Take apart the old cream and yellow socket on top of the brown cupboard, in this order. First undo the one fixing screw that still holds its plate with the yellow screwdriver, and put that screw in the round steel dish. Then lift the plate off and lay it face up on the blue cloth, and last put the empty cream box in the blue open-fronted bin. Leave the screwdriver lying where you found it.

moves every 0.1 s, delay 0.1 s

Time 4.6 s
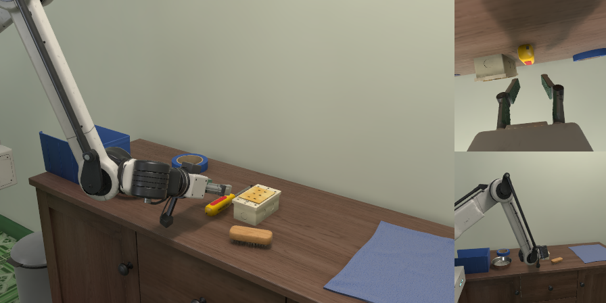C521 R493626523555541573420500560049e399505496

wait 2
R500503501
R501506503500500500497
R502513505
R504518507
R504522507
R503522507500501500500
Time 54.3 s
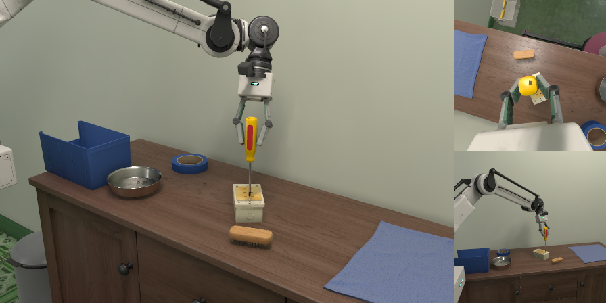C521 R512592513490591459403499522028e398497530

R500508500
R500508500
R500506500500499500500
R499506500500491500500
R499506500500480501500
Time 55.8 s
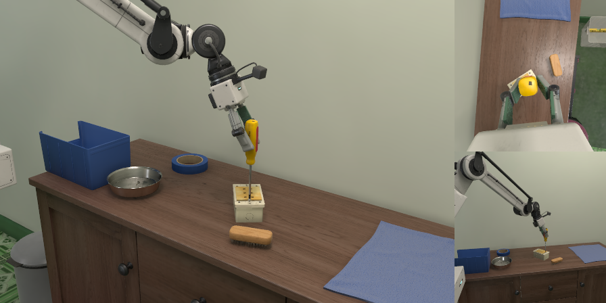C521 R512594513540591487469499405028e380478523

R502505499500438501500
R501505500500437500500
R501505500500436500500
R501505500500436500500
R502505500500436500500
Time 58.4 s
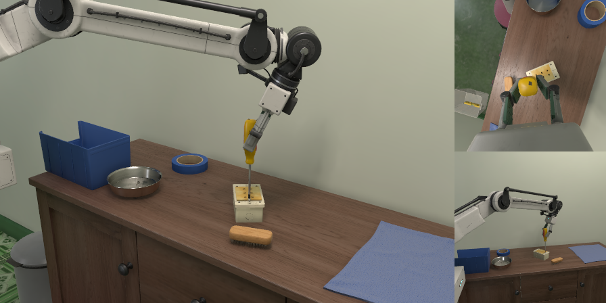C521 R512594514459591509522500598028e411521516

R499494500500502500500
R499492500500512500500
R500493500500525500500
R500496500500544500500
R500498500501559499500
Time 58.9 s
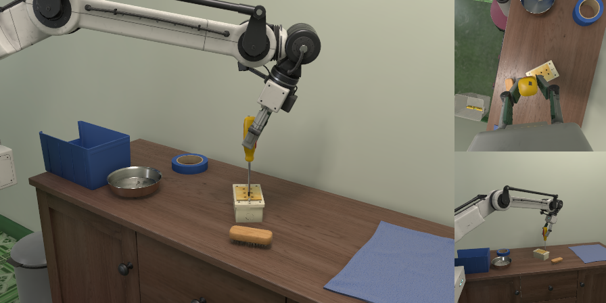C521 R512592514460591513533500595028e410518515

R499499501501570499500
R499499500501574499500
R500499501501575499500
R501499500501575500500
R501498500501575499500
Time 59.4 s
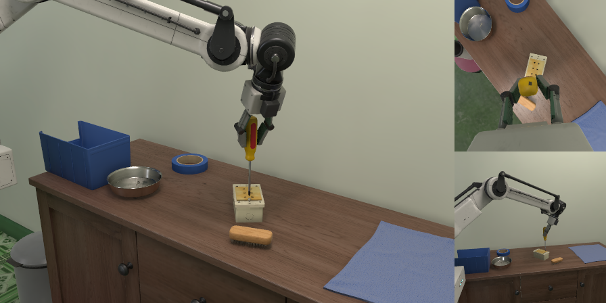C521 R512592514488591539595500530028e399500509

R500499500500575500500
R500499499500573500500
R500499500500571500500
R501499500500568499500
R501499500499565499500
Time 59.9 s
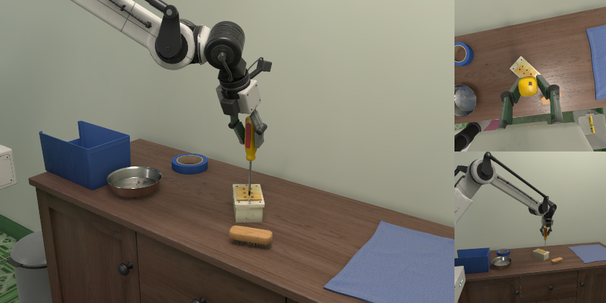C521 R513592514528591530573500432028e383481512

R501499499499563499500
R501499499499562500500
R501499499499561500500
R500499499499561500500
R500500499499562500500
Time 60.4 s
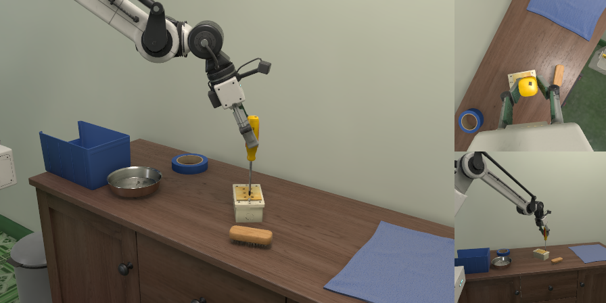C521 R513592513541591496492499400028e378476520

R499500500499564500500
R500500500499567500500
R499500500498570500500
R499500500498573500500
R499500500498569501500
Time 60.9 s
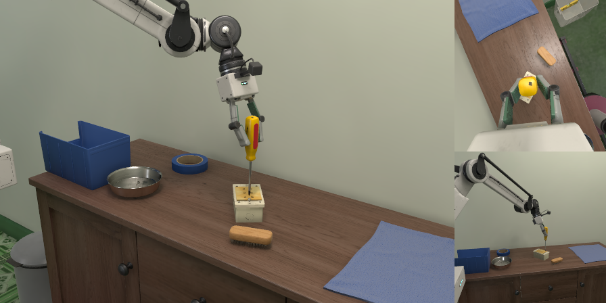C521 R512592513525591468422500438028e385483528

R499500501499559501500
R500500500499543501500
R500500500499525500500
hold
R499500500500503500500
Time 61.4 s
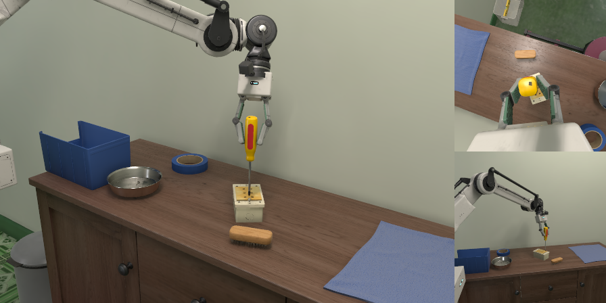C521 R512592513491591459402499519028e398497530

hold
R500500500
hold
R500501500
R500504499
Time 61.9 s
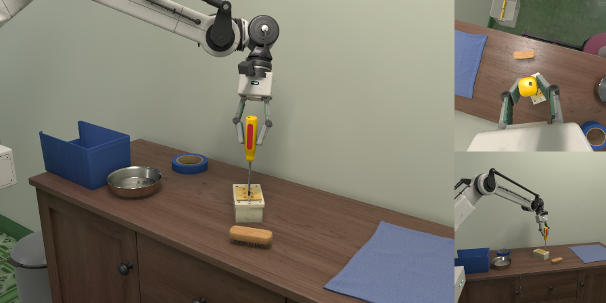C521 R512592513490591459402499522028e398497530

R500507499
R501509499
R501508500
R500506500500499500500
R500506501500491500500
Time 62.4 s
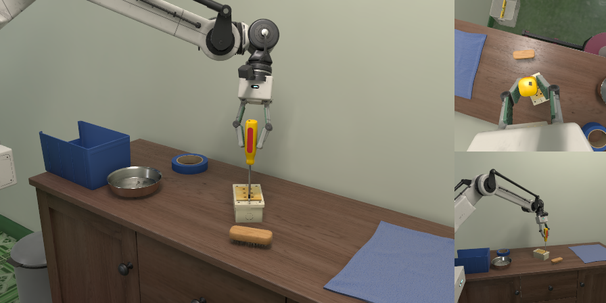C521 R512594513490591459402499522028e399498530

R500506501501480500500
R500506500501464500500
R500506500501450501500
R500506500501441501500
R501506500501437501500
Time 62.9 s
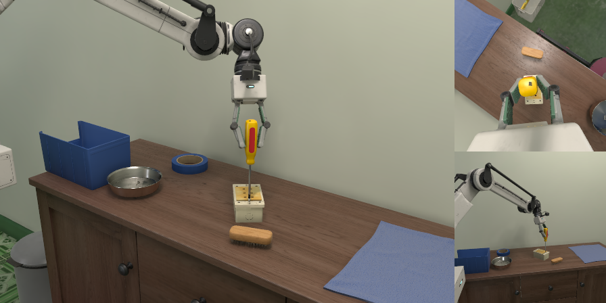C521 R512594513508591458402499481028e393491530

R501506499501436501500
R502505499500436501500
R502505500500437500500
R502505500500438500500
R502505500500439500500
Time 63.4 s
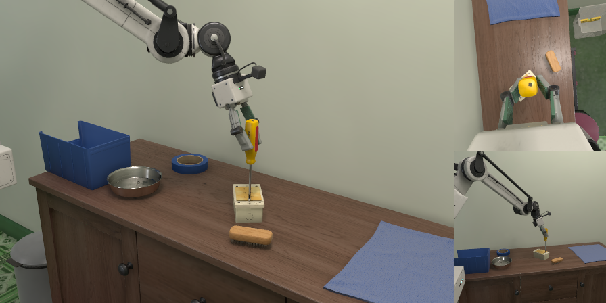C521 R512594513537591480454499411028e381479525

R502505500500439500500
R502505500500438500500
R501505500500437500500
R501505501500436499500
R501505501500435499500
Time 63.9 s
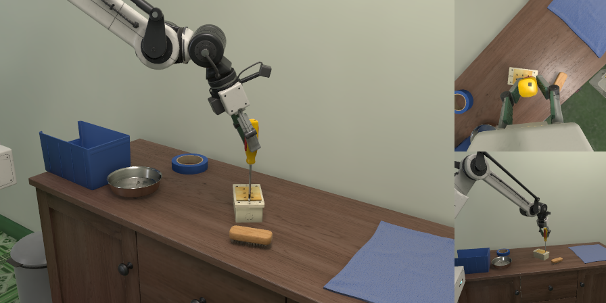C521 R512594514538591515538500407028e379478516

R501505501500435499500
R501505501500435499500
R501505501501436499500
R501505501501436499500
R501505501501436499500
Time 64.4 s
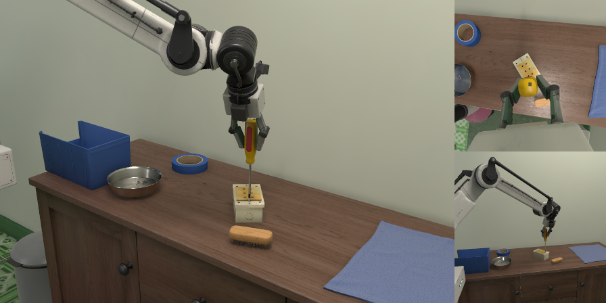C521 R512594514512591540596500473028e389488509

R500505501501435499500
R500505501500435499500
R500505501500435499500
R500505501500436500500
R500505501501436500500
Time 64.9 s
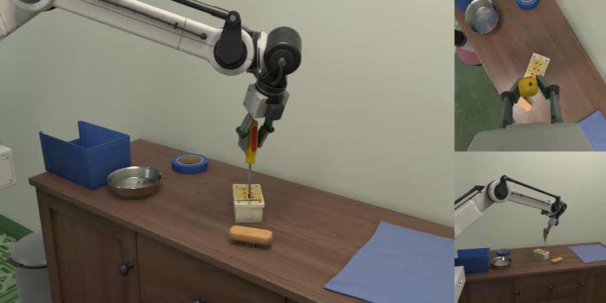C521 R512594514476591534581499559028e403506509

R500505500501443500500
R499505500501453500500
R499505500501469500500
R499505501500483500500
hold
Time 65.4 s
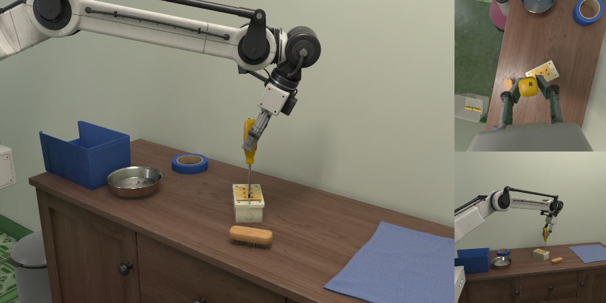C521 R512594514459591512526499597028e411520515

hold
R500505500501499500500
hold
hold
R500503500
R500500500
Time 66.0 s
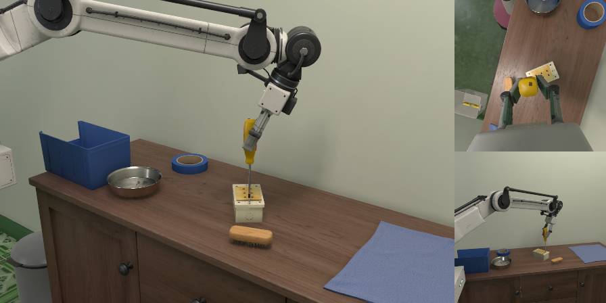C521 R512594513459591510522499597028e411520516

R500497500
R499494501500502500500
R499493501500512500500
R499493501500525500500
R500496501500544500500
R500498501500559500500
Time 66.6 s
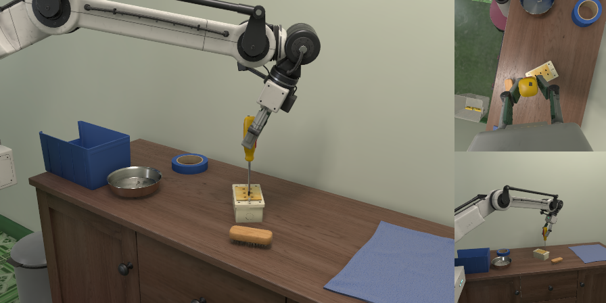C521 R512592514460591513529499596028e410518515

R500498501500569500500
R500499501501574500500
R501499501501575500500
R501499500501576500500
R502499500500575500500
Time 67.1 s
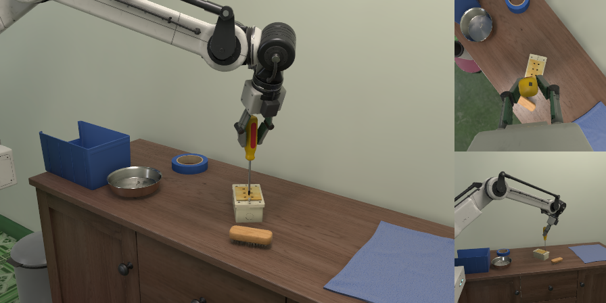C521 R512592514488591540595500530028e399500509

R501499499500575500500
R501499499500573500500
R501499499500571500500
R502498499500568500500
R502499500499565500500
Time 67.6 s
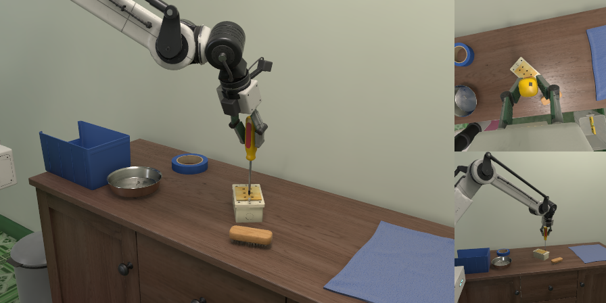C521 R513592514528591531573500432028e383482512

R501499499499563500500
R501499499499562500500
R500499499499561500500
R500500498499561500500
R499500499499562500500
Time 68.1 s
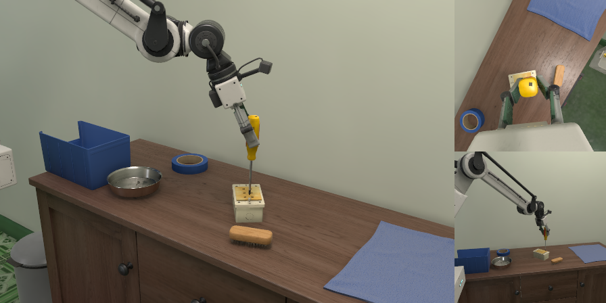C521 R513591513541591497492500400028e378476520

R499500499499564500500
R499500499498567500500
R499500499498570501500
R499500500499573501500
R499500500499569501500
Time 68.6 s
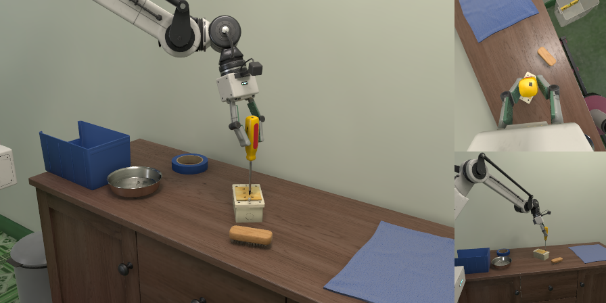C521 R513592513526591468422500438028e385483528

R499500501499559501500
R499500501499543501500
R499499500499525501500
hold
hold
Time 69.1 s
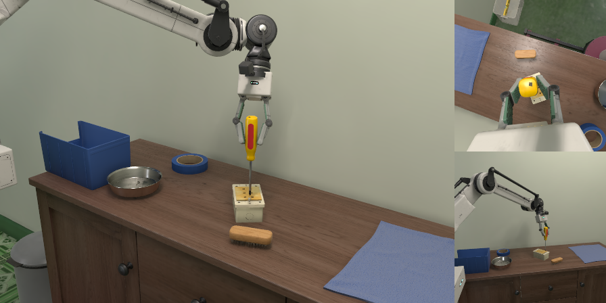C521 R512592513491591459402499519028e397496529

hold
hold
R500501500
R499502499500500499500
R499504499
R499505499
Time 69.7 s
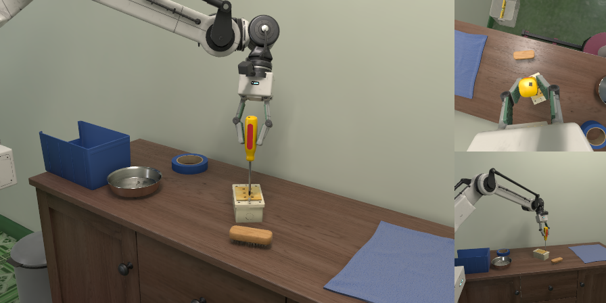C521 R512592513490591459403499522028e398497529

R500507500
R500508500
R500507500
R500506501500498500500
R500507501500490501500
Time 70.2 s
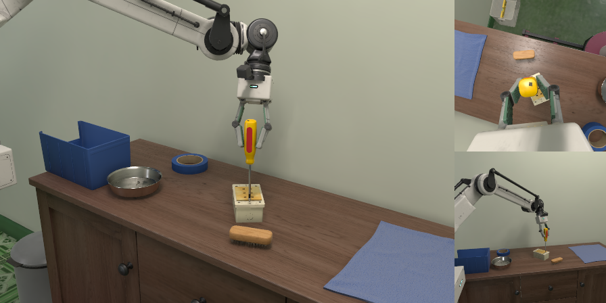C521 R512594513491591459403500522028e398497529

R500507501500478501500
R500506500500462501500
R501506499501449501500
R502506499501441501500
R502506499501437501500
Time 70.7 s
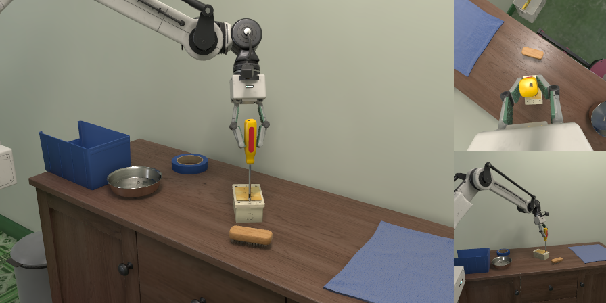C521 R512594513505590458401500488029e393491530

R502506499500436500500
R502506500500436500500
R502506500500437500500
R503506500500438501500
R502506500499438501500
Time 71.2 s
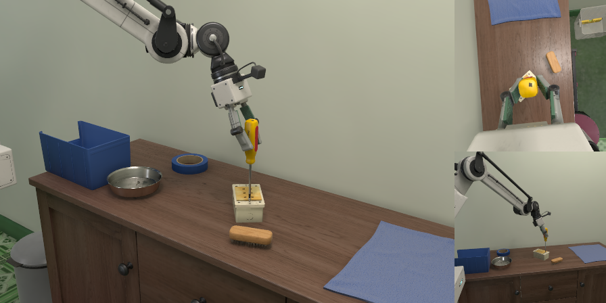C521 R512594513536591478447500415029e381479525

R502506500499438500500
R502506500499438500500
R502505500500437500500
R502505501500436500500
R501505501500435500500
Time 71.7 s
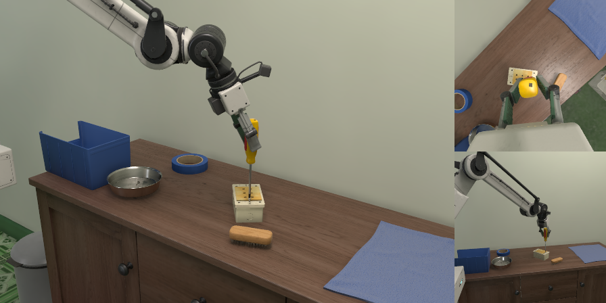C521 R513594513539591516539499408028e379478516

R501505501500435499500
R501505501500435499500
R500505501500436499500
R500505501500436499500
R500505501500436499500
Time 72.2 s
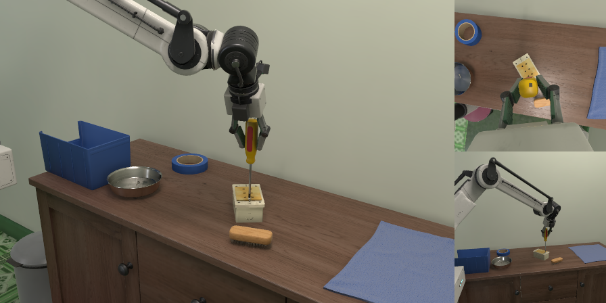C521 R513594514511591540597499474028e390488509

R500505501500435500500
R499505501500435500500
R499505501500436500500
R499505500501436499500
R499505500501437500500
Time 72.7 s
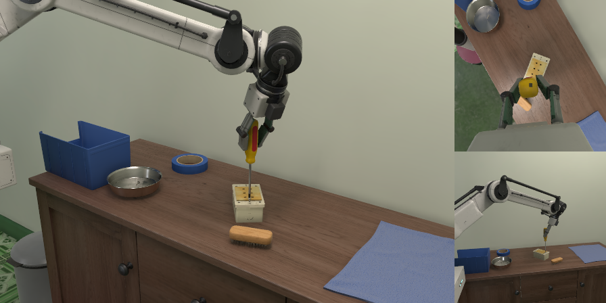C521 R512594514475591533580500560028e404507509

R499505500501444500500
R499505500500454500500
R500505500500470500500
R500506500500483500500
hold
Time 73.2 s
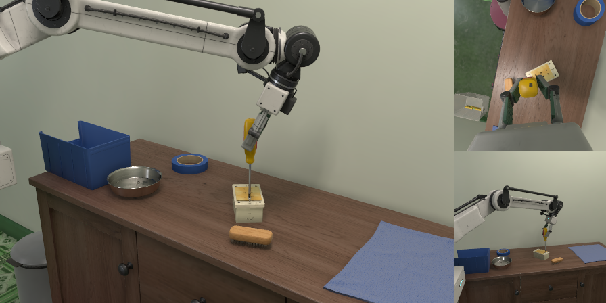C521 R512594514460591511525500597028e411519515

hold
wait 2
R500503500
R500501500
R499497500
R499494500501502500500
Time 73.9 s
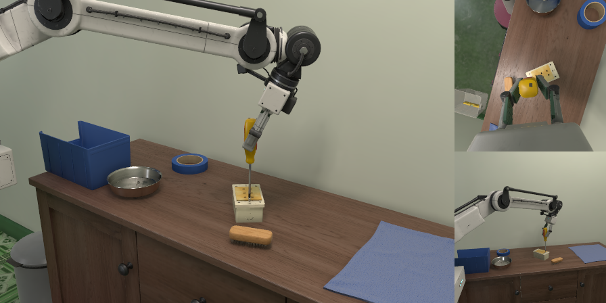C521 R512594514459591510522500598028e411520516

R499493500500511500500
R500493500500523500500
R500496501500541500500
R500498501501555499500
R500499501501564499500
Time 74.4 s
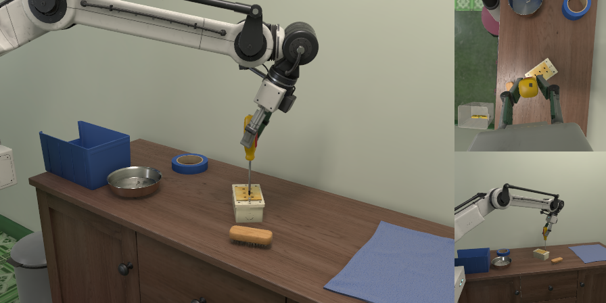C521 R512592514462591518542500591028e409516514

R501499500501568499500
R501499500501569500500
R501499500501567500500
R501499500501558500500
R501499500501546500500
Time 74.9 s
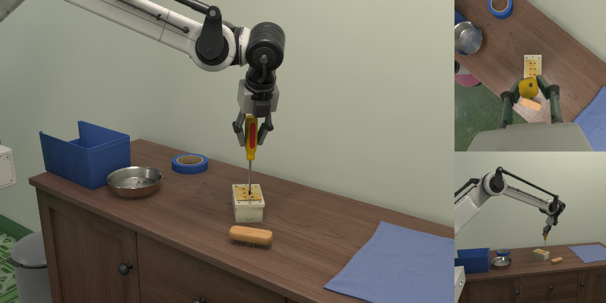C521 R512592514497591542599499511028e397497508

R501499499500528500500
R500500499500514500500
R500500500
hold
hold
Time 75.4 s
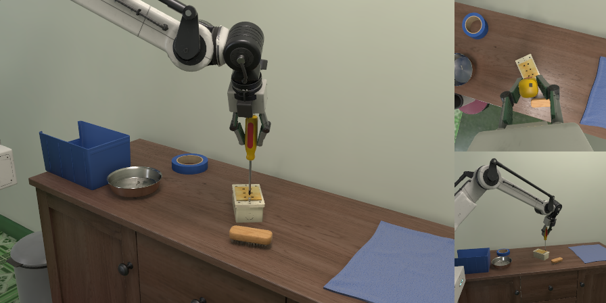C521 R512592514510591541598499478028e390489509

R500500499
R500501499
R500502499
R500504499
R500506500
R500508500
R500508500
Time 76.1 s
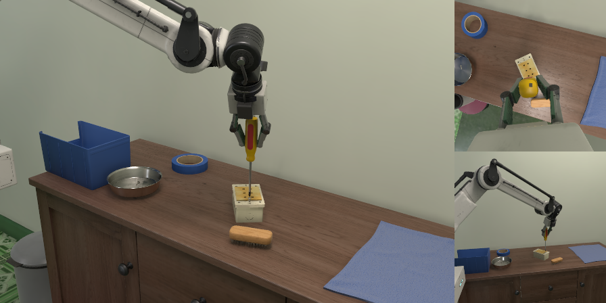C521 R512593514510591541598499478028e391490509

R500506500500499500500
R500505499500491500500
R501505499499482500500
R501505500499468500500
R501505500499457500500
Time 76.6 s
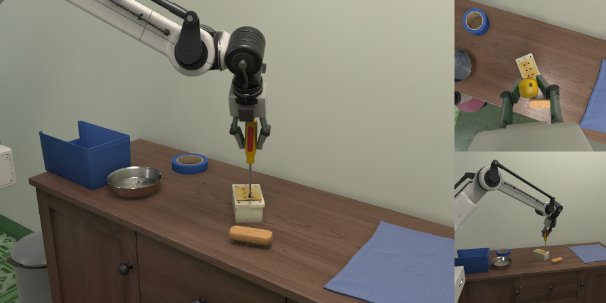C521 R512594514508591542599498486028e392491508

R500505501499449500500
R500505500499446500500
R500505500500445500500
R500505500500445500500
R500505501500445500500
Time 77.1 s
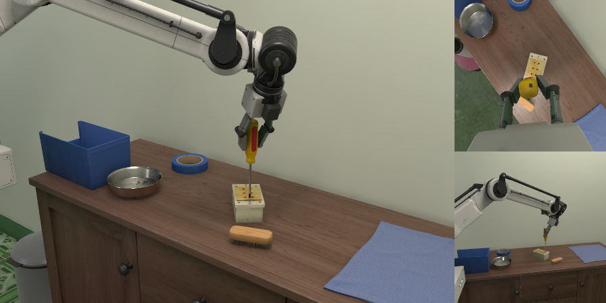C521 R512594513480591537586499550028e403506509

R499505501500447500500
R499505500500454500500
R499505500500464500500
R500505500500477500500
hold
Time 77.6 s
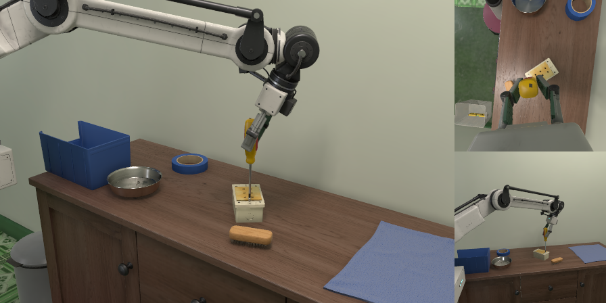C521 R512594513461591515534499594028e410518514

hold
R500505500
hold
hold
R500502500
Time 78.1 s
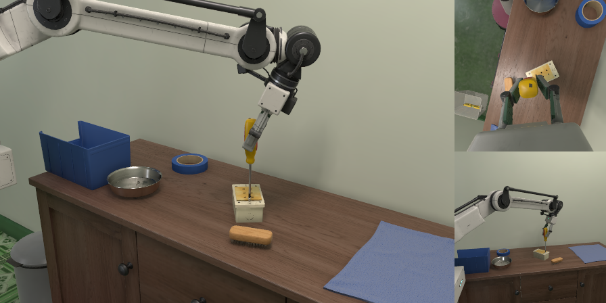C521 R512594513460591511524499597028e411519516

R500499500500501500500
R500494501500506500500
R499488501500514499500
R498486502500528499500
R498488503499543498500
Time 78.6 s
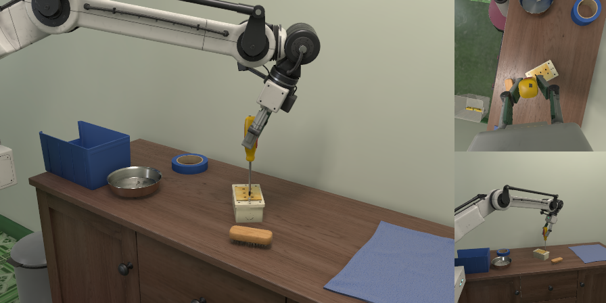C521 R512592514460591513530499595028e410518515

R498492504499555499500
R498494505499563499500
R498495504499567499500
R498496503498569499500
R498496503498569499500
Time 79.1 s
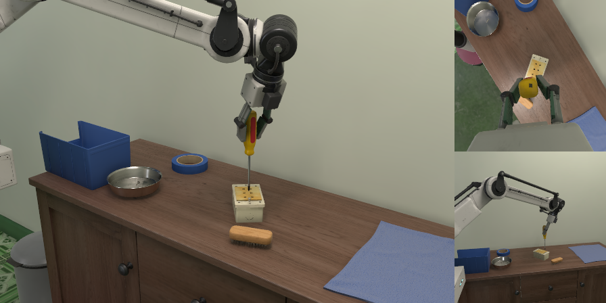C521 R511589515481592534587500550028e401502511

R498496502498569500500
R498495502499569500500
R498495502499569501500
R498495501498569501500
R497496500498569501500
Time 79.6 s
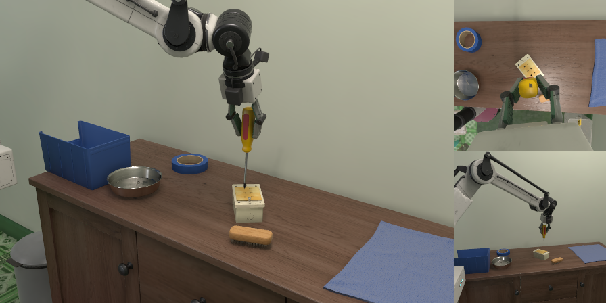C521 R511587516519593531585500447028e385483512

R497496500498568501500
R496496501499567501500
R497496501499566502500
R496496501500566502500
R496496501500566502500
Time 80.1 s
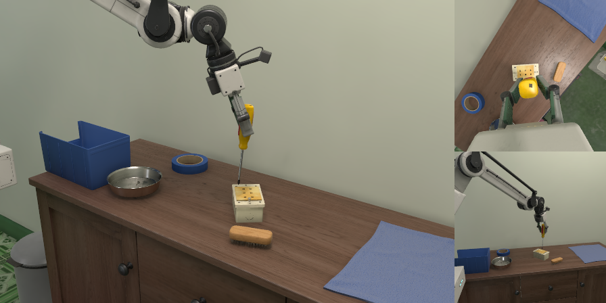C521 R509586516533594502505500400028e375474519

R495496500500566502500
R494498501501566502500
R494500502503566503500
R492505504507562506500
R489512506514556508500
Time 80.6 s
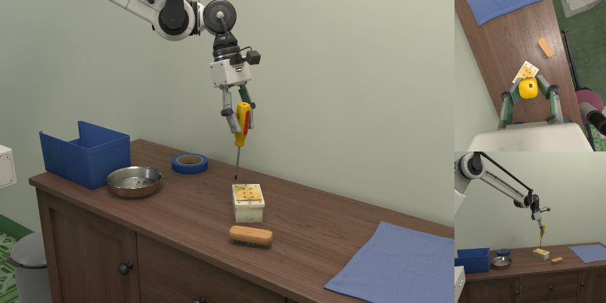C521 R507585517521595479429501430028e378476526

R487521508521549509500
R485527510528543508500
R484530512532540505500
R485531513534538502500
R485531513535538497500
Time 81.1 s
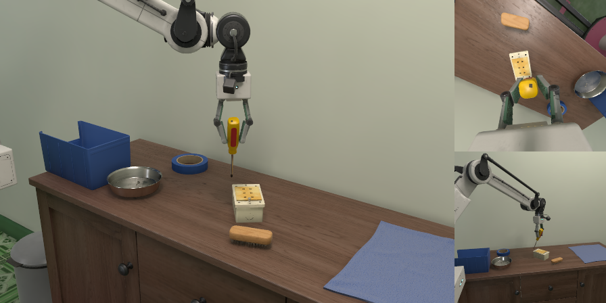C521 R501594521501600504400501499028e385483522

R486531513535537494500
R487532512534535490500
R488533511534532487500
R488538511534525484500
R488543511534518481500
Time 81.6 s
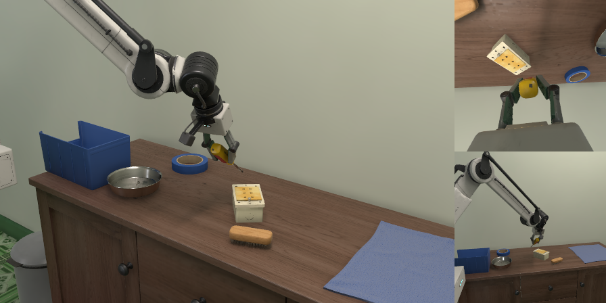C521 R497607526521589541410501545028e384482513

R488547510533510479500
R489550509531505479500
R490549506526501482500
R492547503519500487500
R495540502511499492500
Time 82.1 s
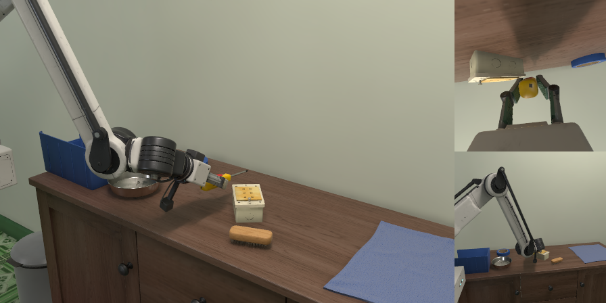C521 R492628530551550569419500559028e397498503

R497533501
R499524501
R500516500
R500508500500500500500
R500503500500500500514
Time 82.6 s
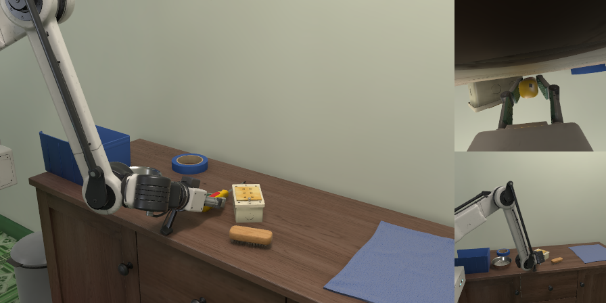C521 R491640531553543573419500559028e405514499

hold
hold
hold
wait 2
R500495500
R500488500
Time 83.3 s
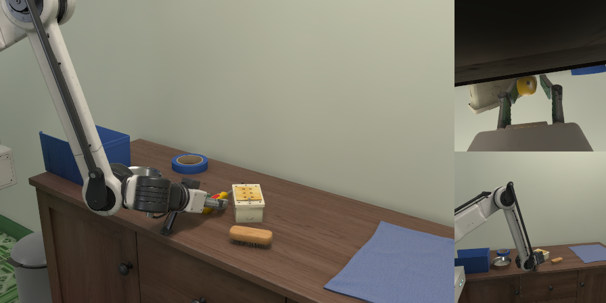C521 R491640531553543573419500559043e406514499

R501477499499499501500
R503469498496498503500
R506465496491495506500
R509465493485491509496
R513468490478488512500
